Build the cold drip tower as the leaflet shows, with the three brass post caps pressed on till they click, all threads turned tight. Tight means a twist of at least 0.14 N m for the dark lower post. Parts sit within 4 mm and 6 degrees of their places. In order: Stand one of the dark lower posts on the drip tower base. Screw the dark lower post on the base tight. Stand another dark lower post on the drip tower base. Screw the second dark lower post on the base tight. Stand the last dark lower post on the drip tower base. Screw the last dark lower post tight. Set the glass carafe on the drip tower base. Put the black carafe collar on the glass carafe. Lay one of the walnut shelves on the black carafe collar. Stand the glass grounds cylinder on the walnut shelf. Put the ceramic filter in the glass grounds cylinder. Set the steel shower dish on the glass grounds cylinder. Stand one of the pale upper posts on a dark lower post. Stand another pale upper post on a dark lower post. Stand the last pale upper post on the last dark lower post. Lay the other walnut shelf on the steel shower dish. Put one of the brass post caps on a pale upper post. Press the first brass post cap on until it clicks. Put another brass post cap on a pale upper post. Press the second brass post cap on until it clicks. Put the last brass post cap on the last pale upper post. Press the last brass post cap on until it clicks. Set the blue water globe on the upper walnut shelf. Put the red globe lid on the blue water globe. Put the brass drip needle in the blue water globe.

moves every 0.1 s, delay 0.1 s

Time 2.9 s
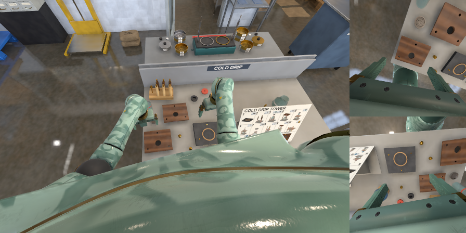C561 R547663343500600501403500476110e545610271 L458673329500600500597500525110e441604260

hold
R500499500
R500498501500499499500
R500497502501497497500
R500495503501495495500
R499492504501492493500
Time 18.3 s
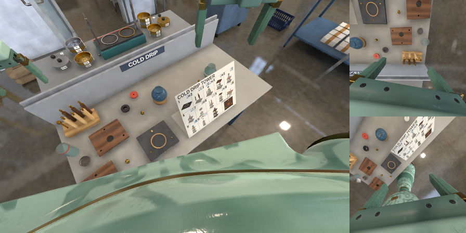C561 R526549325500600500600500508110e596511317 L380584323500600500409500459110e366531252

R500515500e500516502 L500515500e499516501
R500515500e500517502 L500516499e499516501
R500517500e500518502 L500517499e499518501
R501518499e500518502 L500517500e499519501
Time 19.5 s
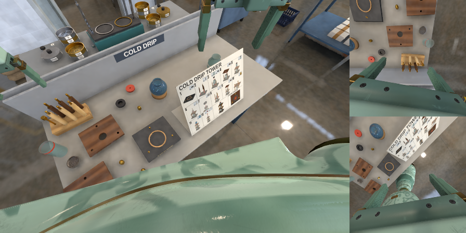C561 R527548320500600499600500508110e597511316 L381584318500600500409500459110e365532248

R500518500e500520504 L500519500e498521501
R500517500e500519504 L500517499e497518500
R501520499e500522505 L501520499e497521500
R500519500e500521505 L501519500e497521501
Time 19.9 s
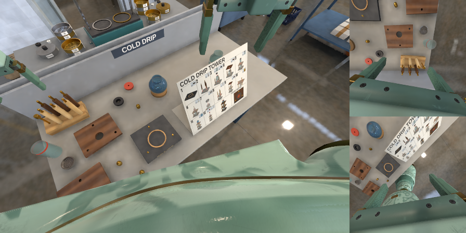C561 R528549317500600499600500508110e597512315 L381584316500600499409500459110e365533246

R500520500e499521505 L500520500e497522500
R500520499e499522505 L500520499e497523500
R500521499e500523506 L500521499e497524500
R500519499e500521505 L500518500e497521501
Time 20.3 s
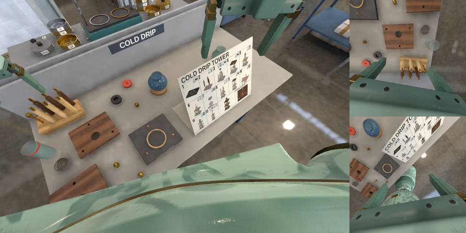C561 R529548314500600499600500508110e598513314 L382584312500600499409500459110e364533243

R500519499e499521506 L500518500e497521501
R500518499e499521506 L500518499e497523500
R500515500e499519505 L500516499e497521500
R501512499e499517505 L501512499e497519501
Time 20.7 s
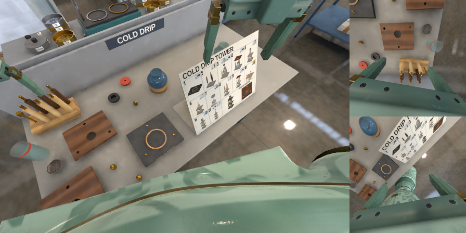C561 R529547311500600500600500508110e599513313 L383583309500600499409500459110e364534240

R501509499e499513504 L501508500e498514500
R500505499e499507502 L500504500501500500500e499508499
R500502498
hold
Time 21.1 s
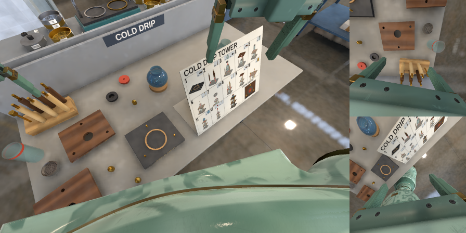C561 R530546309500600500600500508110e599512313 L383581307500600500409500459110e364534238

hold
hold
hold
R509502503501500500500 L497502507500495500460
R520504507 L492503517500489500460
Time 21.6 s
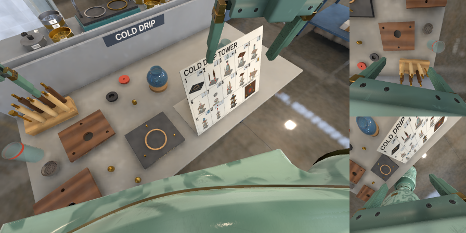C561 R531546309500600500600500508110e600513312 L383582309500600500410500457101e364534239

R534507512 L487502529500482500460
R544509515 L482500539500476500469
R544509515 L479502546501471501500
R539508513500500500500 L478505549501469501500
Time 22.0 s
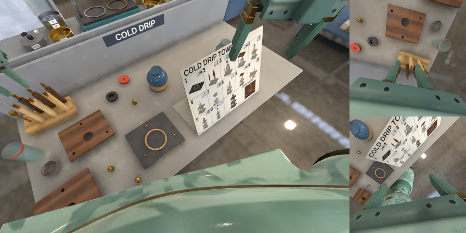C561 R547550315500600500600500508110e614518301 L375582324501600500429500429040e369535252

R528506510 L478514546501469501500
R519504507 L480523540501471501500
R509502503 L486529528501475501500
L492531517501479501500
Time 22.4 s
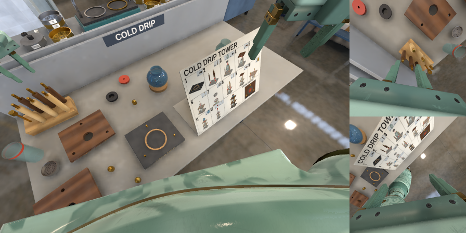C561 R556552318499600500600501508110e620521294 L368591341501600500465500406040e379539269

R500499499500500500500 L495525508501487501500
L497517503
L499508501
hold
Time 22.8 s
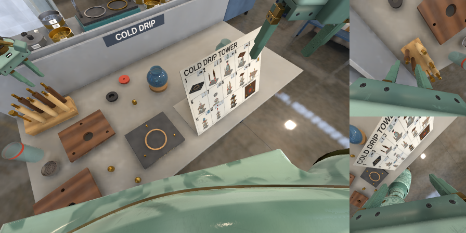C561 R556552318499600500600501508110e620521294 L366599343500600501476501403040e382543272

hold
hold
L500508500500500501500
L500518500
L499526500
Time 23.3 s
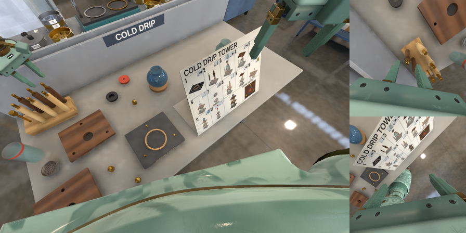C561 R556552318499600500600501508110e620521295 L366602343499600501476501403040e383545272

L499529500
L500531500
L500530500
L500524500
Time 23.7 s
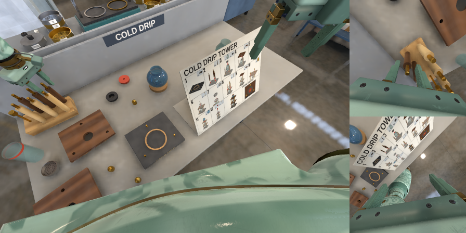C561 R556552318499600500600501508110e620521295 L366614343499600501476501403040e386551274

L500516500501500500460
L500507499
hold
hold
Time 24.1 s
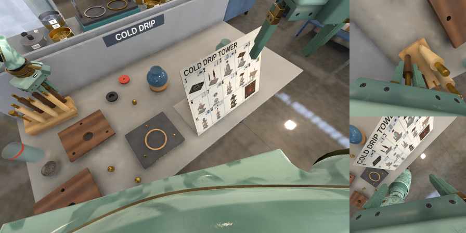C561 R556552319499600500600501508110e620521295 L366620344499600502476501403021e387553274

L500500500
L500492500
L500481500
L500471499
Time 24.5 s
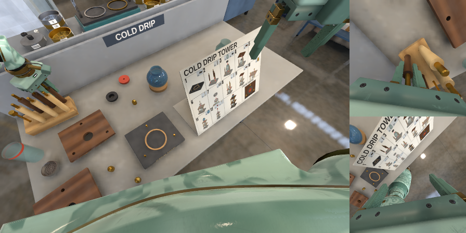C561 R556552318500600500600501508110e620520294 L366618344499600501476501403021e386551273

L501466499
L503464500
L507464501499501500500
L521468504499506500500
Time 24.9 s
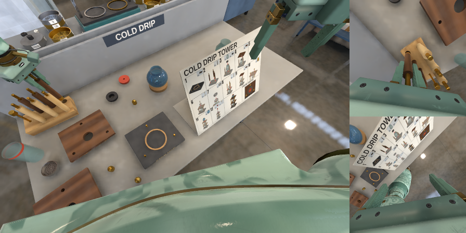C561 R556552318499600500600501508110e620521294 L367604344499600502476501403021e382544272

L536473507500513500500
L550479507500521500500
L559484506499528500500
L563488503499531500500
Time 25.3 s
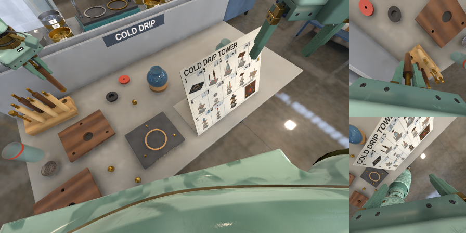C561 R556552318500600500600500508110e620521295 L384593347499600501453501412021e383540274

L564491499500532499500
L564494495500532499500
L564496493499532499500e513501512
L564497490499532499500e514502513
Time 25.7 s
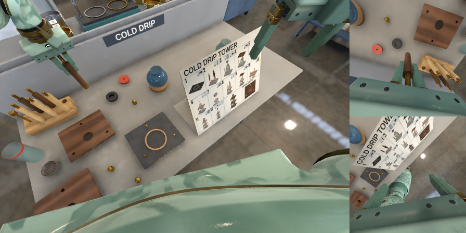C561 R556552318500600500600500508110e620521295 L411590346499600501418500443021e388538278

L564499487499532499500
L562501483500532499500
L562502480500532499500
L560504477500532500500
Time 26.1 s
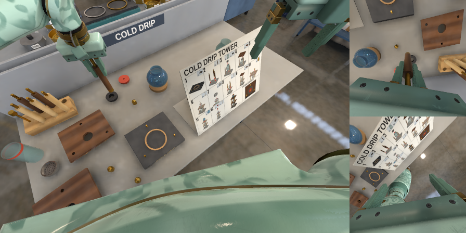C561 R556551318499600500600501508110e620520294 L439590340500600501401500488021e395538284

L559505475499532500500
L558506472499532499500
L556508469500532499500
L553510467500531499500
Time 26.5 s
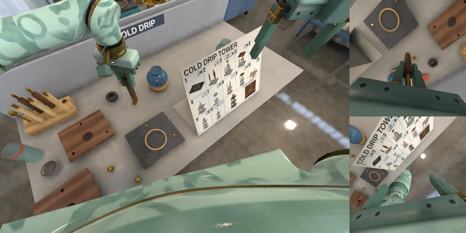C561 R556551318500600500600500508110e620520294 L464592329500600500407499536021e405539290

L551512464499531499500e529510512
L549515462500531499500
L546518462500530500500
L538520464500523500500
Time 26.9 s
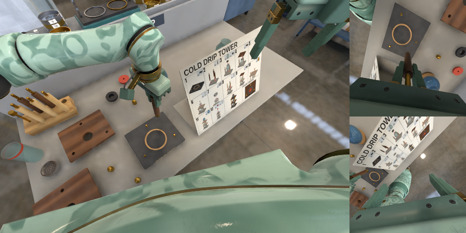C561 R556551318500600500600500508110e620520294 L486598313500600501433499574021e418543295

L529521470500514499500
L517519480500506499500
L508516489
L503508496500500500500
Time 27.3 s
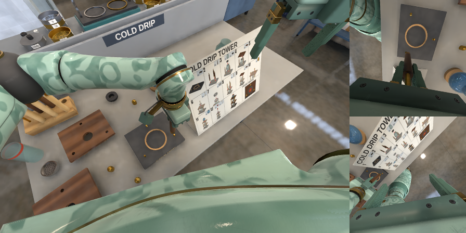C561 R556551318499600500600501508110e620520294 L497607302500600501448500586021e425548296

L501502499
hold
hold
L500501500
L500503500
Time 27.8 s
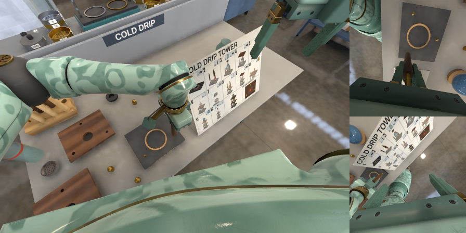C561 R556551318499600500600501508110e620520294 L498609302500600500448500586021e426549296

L500504500500500499500
L500504500
L500505500
L500505500
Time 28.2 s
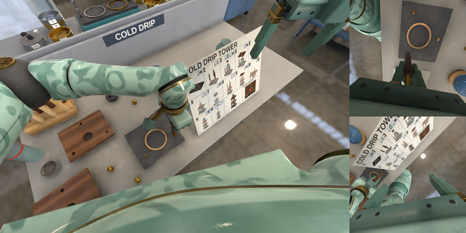C561 R556551318499600500600501508110e620520294 L498611302501600500448500586021e425550295

L500505500
L500505500
L500505500
L500505499
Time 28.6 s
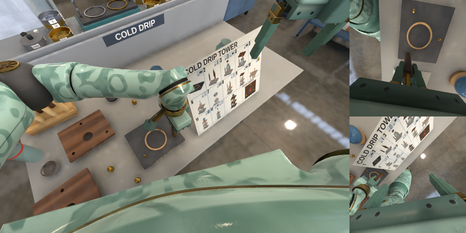C561 R556551318499600500600501508110e620520294 L498613302501600500448500586021e426551295

L500504499
L500499500
hold
hold
hold
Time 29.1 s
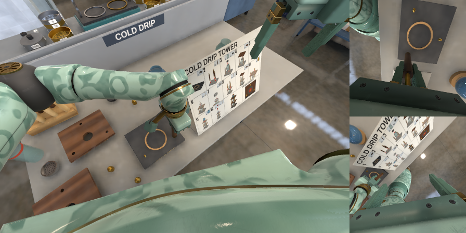C561 R556551318499600500600501508110e620520294 L498614302501600501448500586021e426552295

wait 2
L500499500500523500500
L500500500500546500500
L499500500500554500500
L499500500500554500500
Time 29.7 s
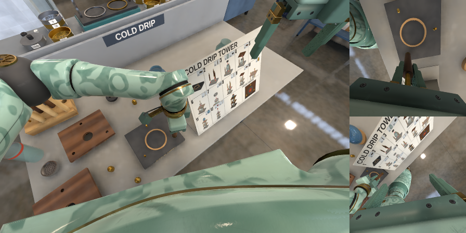C561 R556551318499600500600501508110e620520295 L498614302501600500499500600021e426546296

L499500500501555500500e503484503
L499500501501555500500
L499500501500555500500
L499500501501554500500
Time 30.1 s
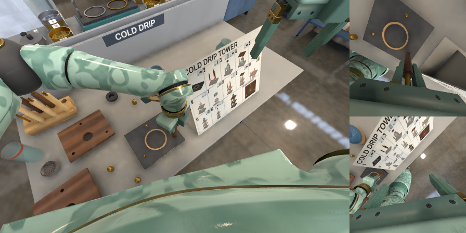C561 R556551318499600500600501508110e620520295 L498614302501600499572500569021e428539298

L499500501501554500500
L499500501501555500500e504487501
L499500501501555500500
L499500501501554500500
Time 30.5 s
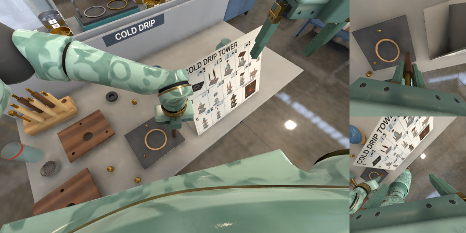C561 R556551318499600500600501508110e620520295 L498614302501600499600499495021e430533298

L500500501501554500500
L500500501501551499500
L500499501501532499500
L500499501501512499500
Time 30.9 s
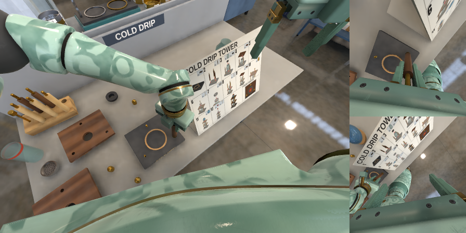C561 R556551318499600500600501508110e620520295 L498614302500600499575499434021e433528298

hold
hold
L500500501501498500510
L500500501501493500500
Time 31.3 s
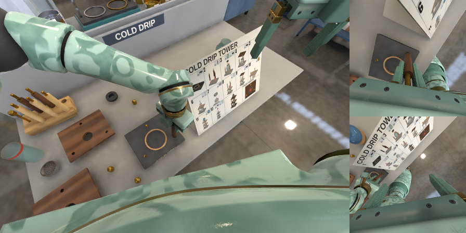C561 R556551318499600500600501508110e620520294 L498614302500600500574500432031e433528298

L500500501500474499500
L500499500500453499500e491514500
L500499499500443500500
L500500499500442500500
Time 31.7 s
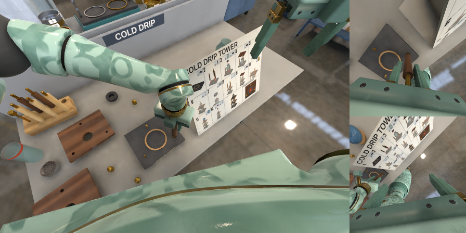C561 R556551318499600500600501508110e620520294 L498614302500600499599499485031e431532298

L500500499500442500500
L500500499500442500500
L500500499500441500500e493518498
L500500500500441500500
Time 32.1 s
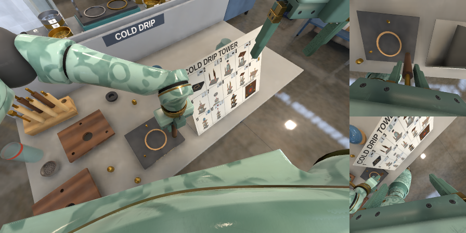C561 R556551318499600500600501508110e620520294 L498614302501600500575499566031e428539297

L500500500500442500500
L500500499500442500500
L500500499500441500500e496520496
L500500500500441500500
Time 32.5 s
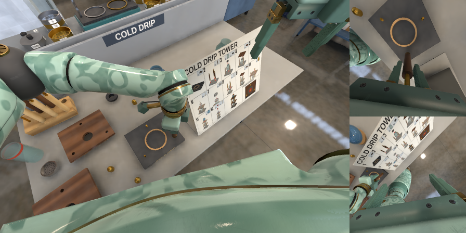C561 R556551318499600500600501508110e620520294 L498614302502600500498500600031e426546296

L500500500500441501500
L500500499500446501481
L501499499500465500500
L500499500501489500500
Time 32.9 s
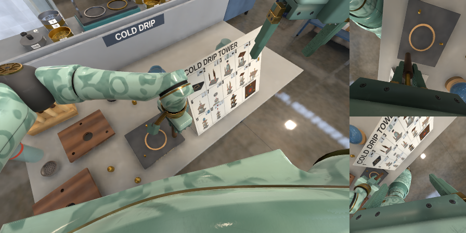C561 R556551318499600500600501508110e620520294 L498615302501600500431500572021e425553295

L500499500501521500500e500496501
L500499500500546500500
L500499500500557500500
L500499500501559500500
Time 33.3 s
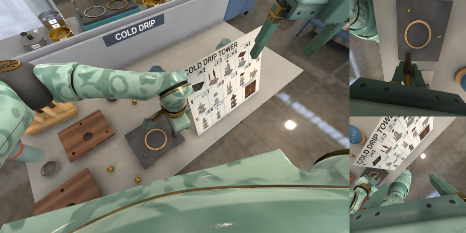C561 R556551318499600500600501508110e620520295 L498615302501600500478500598021e426548296

L500499500501560500500
L499499500500560500500e503483503
L499499500500559500500
L499499500501559500500
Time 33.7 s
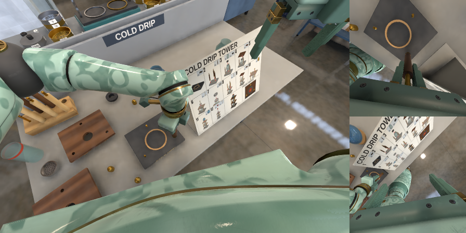C561 R556551318499600500600501508110e620520294 L498614302501600500562500579021e427541297

L499499501501560500500
L499499501501560500500
L500499501501559500500
L500499501501560500500e505487500
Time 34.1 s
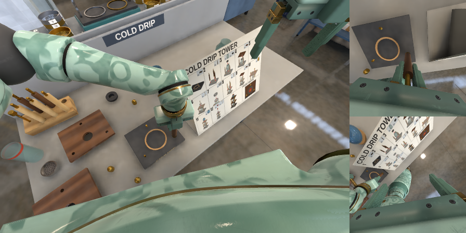C561 R556551318499600500600501508110e620520295 L498615302501600499600499502021e430533298

L500499501501560500500
L500499501501555499500
L500499501501535499500
hold
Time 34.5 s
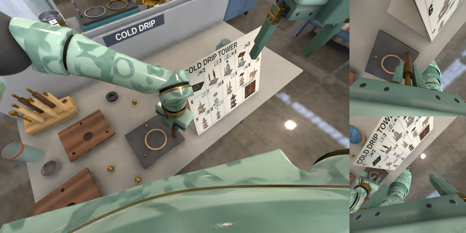C561 R556552318499600500600501508110e620520295 L498615302500600499575499434021e432529298

L500499501501502499500
hold
L500499501501500500510
L500499501501498500500
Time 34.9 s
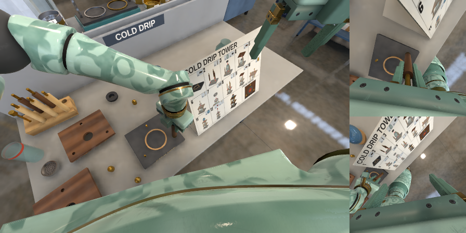C561 R556552318499600500600501508110e620520295 L498615302500600500573500432031e433529298

L500500500500493499500
L500500499500474499500
L499499499500453500500
L500499499500444500500
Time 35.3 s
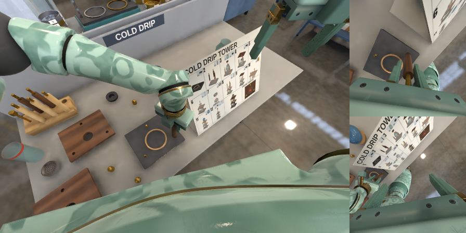C561 R556552318499600500600501508110e620520294 L498615302500600500593499464031e431531298

L500500499500442500500e492517500
L500500500500441500500
L500500500500441500500
L500500499500442500500
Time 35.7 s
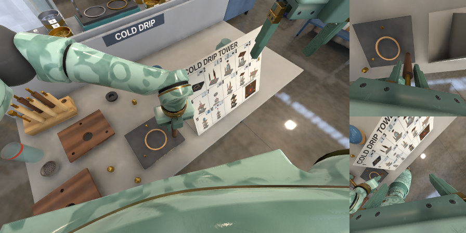C561 R556551318499600500600501508110e620520294 L498614302501600500588499548031e429537298

L500500499500442500500
L500500500500441500500
L500500500500441500500e495520497
L500499499500442500500
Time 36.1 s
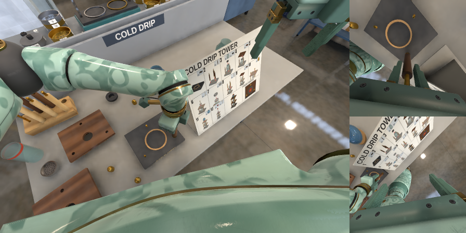C561 R556551318499600500600501508110e620520294 L498614302501600500519500598031e427544297

L500500499500442500500
L500500499500441500500
L500500499500445500481e499519495
L500499500500464501500
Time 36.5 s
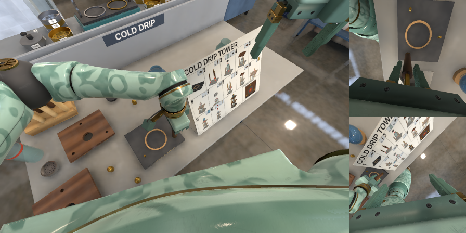C561 R556551318499600500600501508110e620520294 L498614302501600500438501579029e425552295

L500500500500489501500
L500500500501521500500
L500500500501546500500
L500500500500558500500e502482504
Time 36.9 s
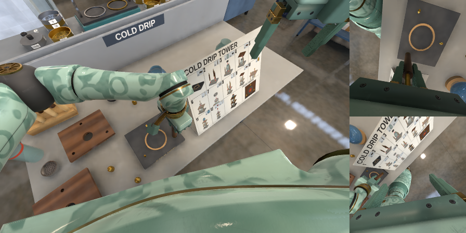C561 R556551318499600500600501508110e620520294 L498615302501600501456500590021e426550296

L500500500500561500500
L500500500501560500500
L500500500501559500500
L500500500501559500500
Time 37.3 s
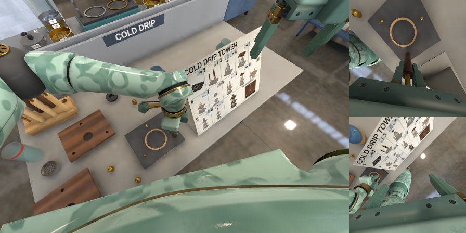C561 R556551318500600500600500508110e620520295 L498615302502600500543500590021e427542297

L499500500501560500500e505485502
L499500501501560500500
L499500501501560500500
L500500501501559500500
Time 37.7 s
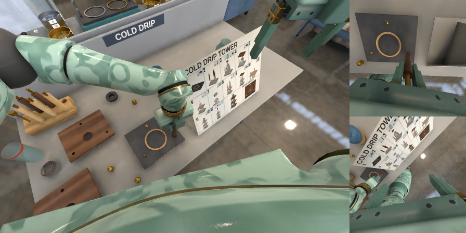C561 R556551318499600500600501508110e620520295 L498615302501600499597499523021e429535298

L500500501501559500500
L500500501501560499500
L500500501501556499500e504490500
L500500501501535499500
